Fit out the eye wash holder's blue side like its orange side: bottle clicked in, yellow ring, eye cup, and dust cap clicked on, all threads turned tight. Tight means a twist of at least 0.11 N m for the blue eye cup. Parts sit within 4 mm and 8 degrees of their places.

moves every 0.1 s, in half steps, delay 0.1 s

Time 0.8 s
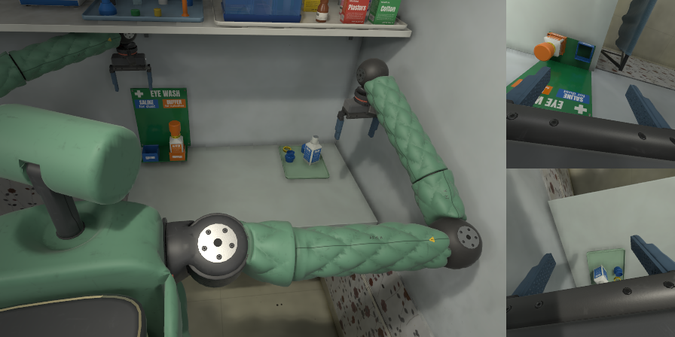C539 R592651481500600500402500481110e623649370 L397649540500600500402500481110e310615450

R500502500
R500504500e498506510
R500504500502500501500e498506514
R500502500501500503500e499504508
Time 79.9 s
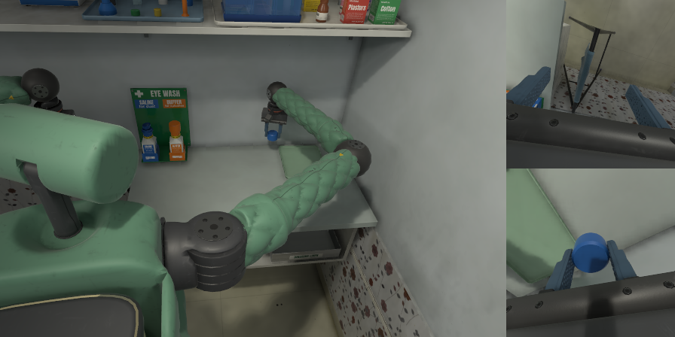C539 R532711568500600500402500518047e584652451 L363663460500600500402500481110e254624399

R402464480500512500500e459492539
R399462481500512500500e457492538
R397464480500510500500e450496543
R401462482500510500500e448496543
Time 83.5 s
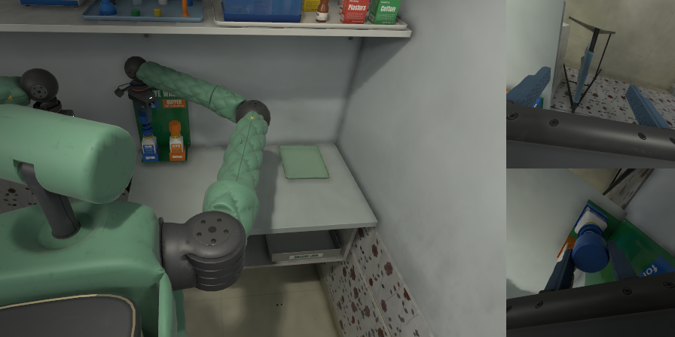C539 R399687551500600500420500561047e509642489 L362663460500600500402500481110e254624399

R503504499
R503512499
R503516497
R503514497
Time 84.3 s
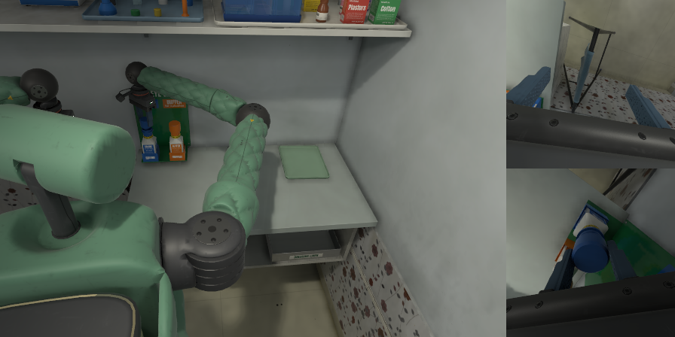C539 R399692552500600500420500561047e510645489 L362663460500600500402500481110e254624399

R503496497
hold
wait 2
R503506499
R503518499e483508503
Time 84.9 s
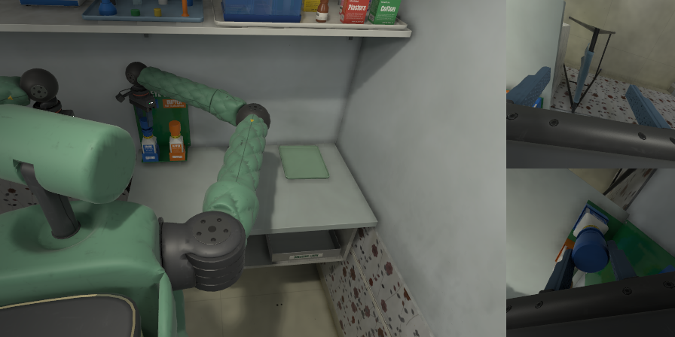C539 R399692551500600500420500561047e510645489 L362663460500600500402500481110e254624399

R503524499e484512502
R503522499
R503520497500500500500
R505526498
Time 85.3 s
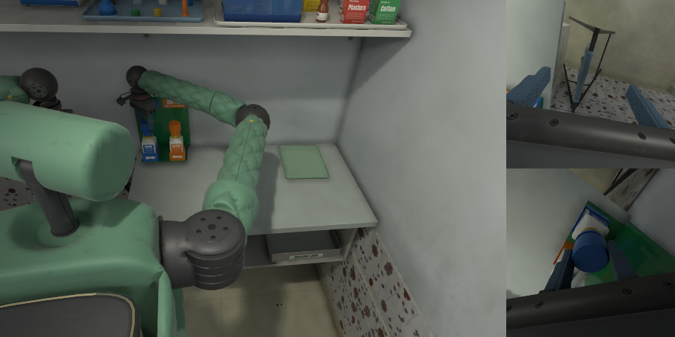C539 R399697552500600500420500561047e510647489 L362663460500600500402500481110e254623399

R502518501498500499500
hold
R503520499
hold
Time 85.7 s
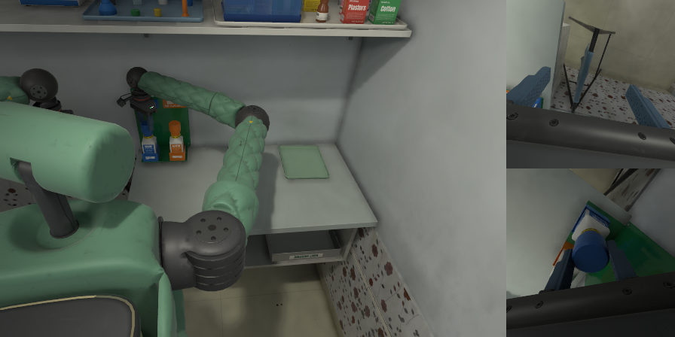C539 R399697552500600499420501560047e509647489 L362663460500600500402500481110e254623400

R503518497
R503512497
R503504497
R501498498502500501500
R501492498
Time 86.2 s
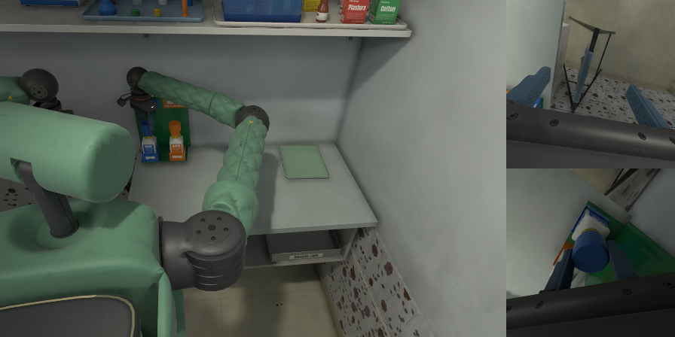C539 R399697552500600499420501560047e509647489 L362663460500600500402500481110e254623400

R502490496
hold
hold
hold
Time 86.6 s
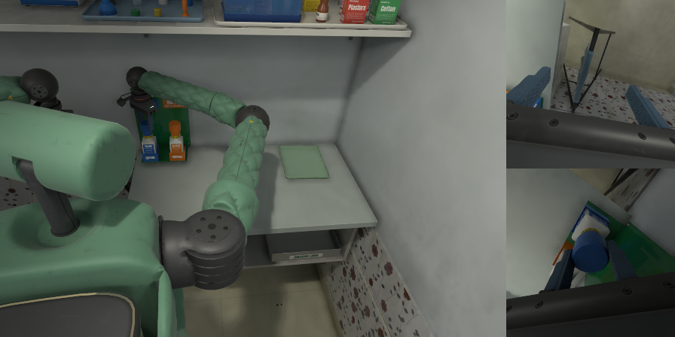C539 R399697552500600500420500560047e509647489 L362663460500600500402500481110e254623399

R503496499500500500510
R503500499500500500507
hold
hold
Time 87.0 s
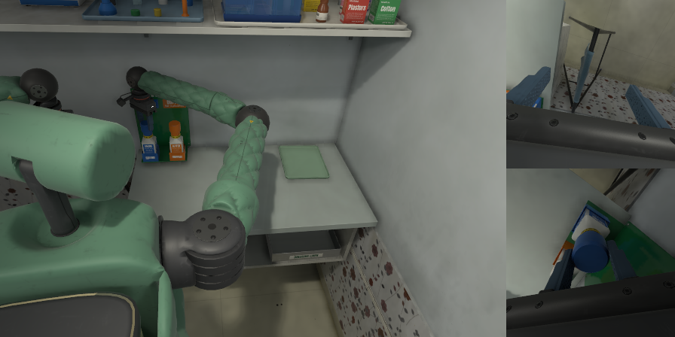C539 R399697552500600500420500560054e509647489 L362663460500600500402500481110e254623399

hold
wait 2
R503514497
R503530497
R503540497
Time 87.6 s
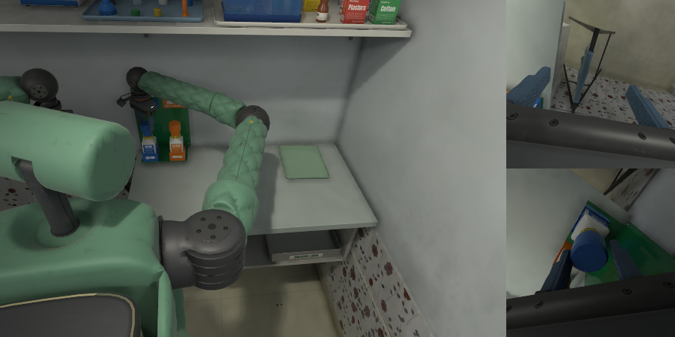C539 R399698552500600500420500560054e509648489 L362663460500600500402500481110e254623399

R503542497e487526501
R502540496e487520501
R501532498e485524500
R503524499e485524500
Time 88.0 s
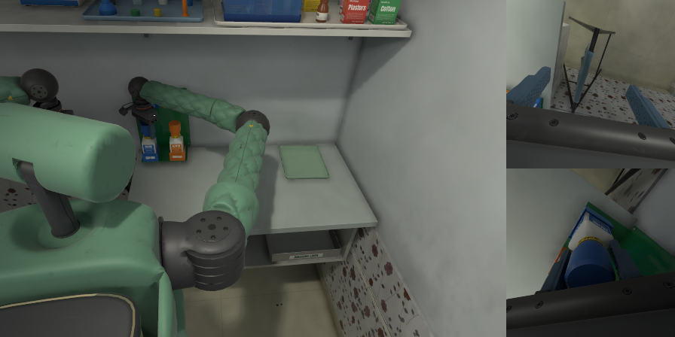C539 R399709551500600500420500560054e510653488 L362663460500600500402500481110e254623399

R503524497e484518502
R505522498498500499500e482520501
R504528500e482522501
R504530500
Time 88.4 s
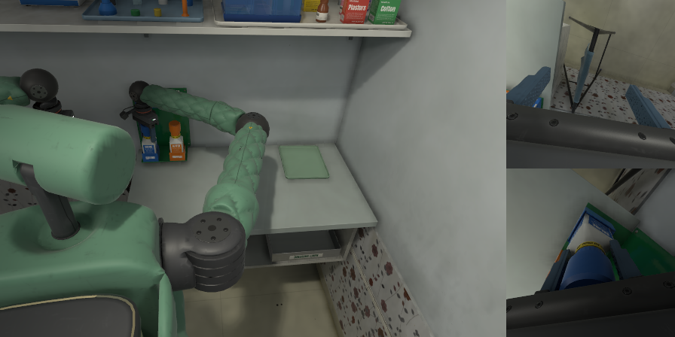C539 R399711551500600499420501560054e509654488 L362662459500600500402500481110e254624399

hold
hold
hold
R503516497
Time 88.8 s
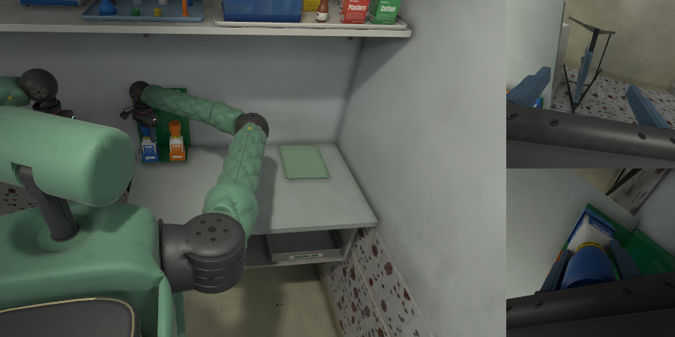C539 R399712552500600499420500560054e509654489 L363663460500600500402500481110e254624400

R503504497500502500500
R503484499
R503460497
R500422496503500499500
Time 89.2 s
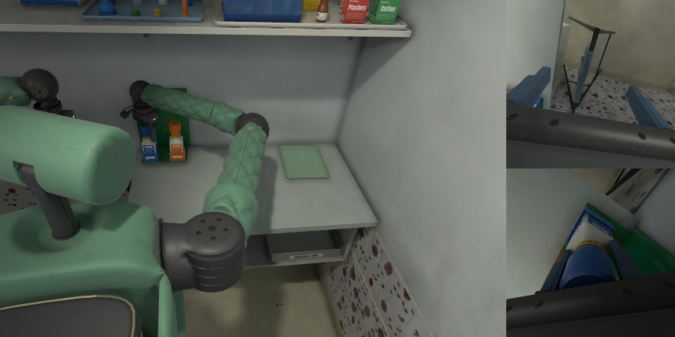C539 R399710552500600499421501561054e509654488 L362663461500600500402500481110e254624400

R501400492503498499500e483456503
R502396490500490500500e486454502 Le500502504
R506408487500482500510e491462500
R506432476500474500500e493480501
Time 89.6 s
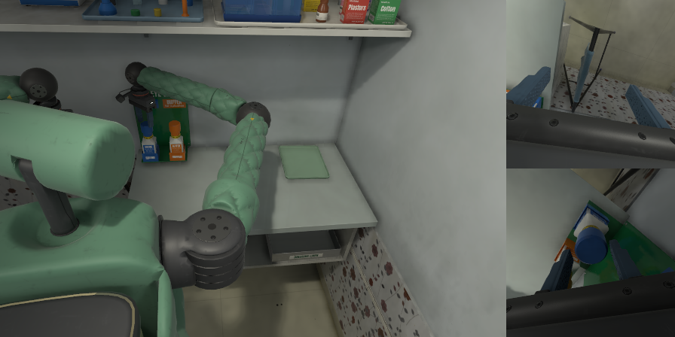C539 R399690551500600500418500557054e510644489 L362663460500600500402500481110e254623399

R507444466500468500534e503482499
R510458452500464500500e510486498
R512468444500464500518
R510470439500464500500
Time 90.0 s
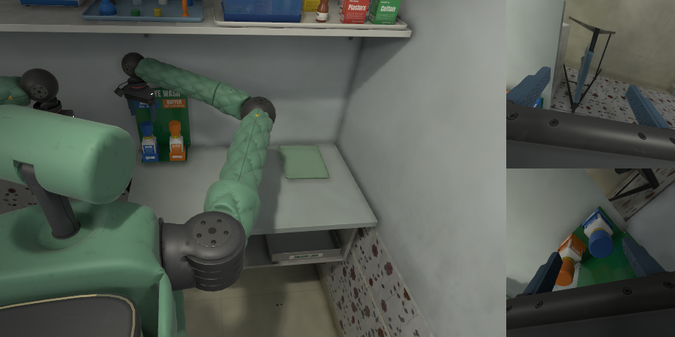C539 R400680543500600501406500535098e514639488 L363663460500600500402500481110e254624399

R510470439497464501500
R510478439497464501500
R512482439500464500500
R512484439500466500500e514498498
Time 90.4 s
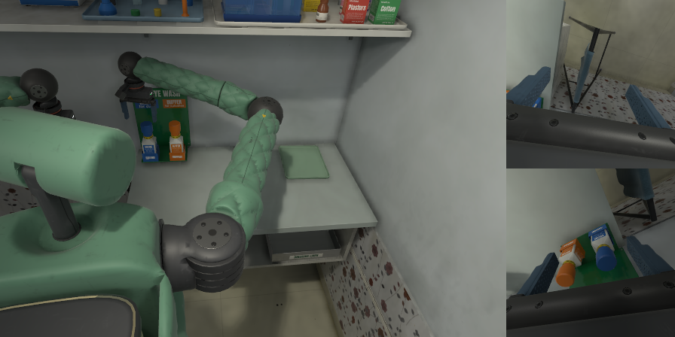C539 R402674528500600501400500505100e521638486 L362663460500600500402500481110e254624399

R510484443498468499500
R509486449498476499500
R508492462500488500500
R505492478
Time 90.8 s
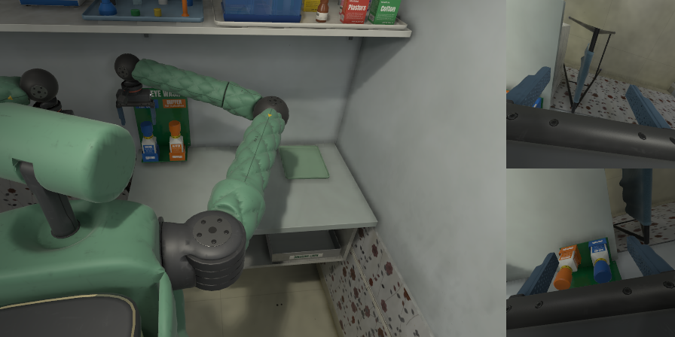C539 R403672518500600501401500487100e524636485 L362663460500600500402500481110e254623399

hold
hold
hold
hold
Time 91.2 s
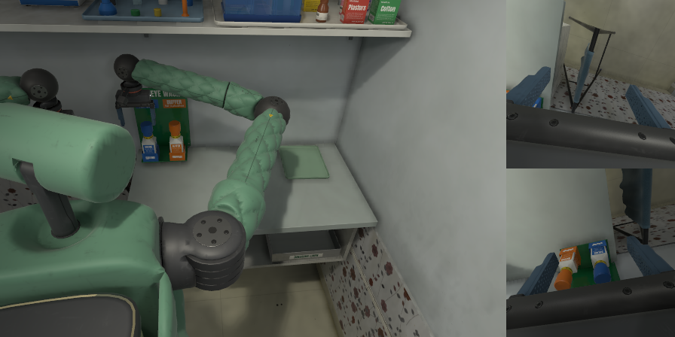C539 R404672517500600500401500487100e525636485 L362663460500600500402500481110e254623399

hold
hold
hold
hold
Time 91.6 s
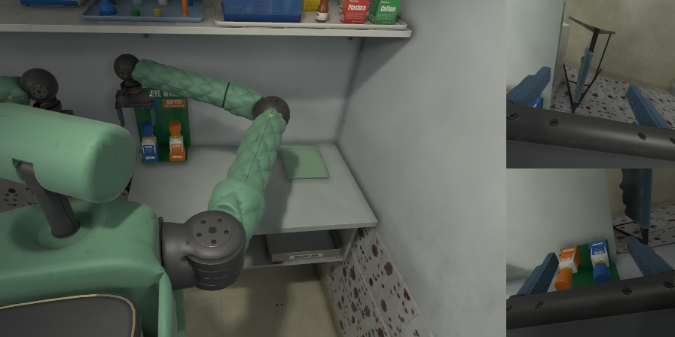C539 R404672517500600500401500487100e525636485 L362663460500600500402500481110e254623399

hold
hold
hold
hold
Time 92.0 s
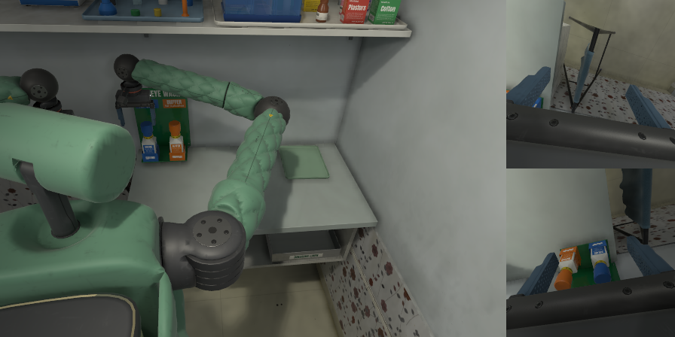C539 R404672517500600500401500487100e525636485 L362663460500600500402500481110e254623399

done
